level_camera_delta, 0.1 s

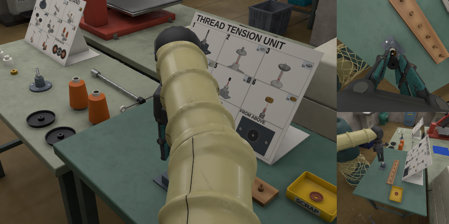R 14 499 625, -1 100 1, 95 1 -30, 24. Camera 620, 0 54 84, 100 0 0

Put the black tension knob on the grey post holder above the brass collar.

R499502513500500500493
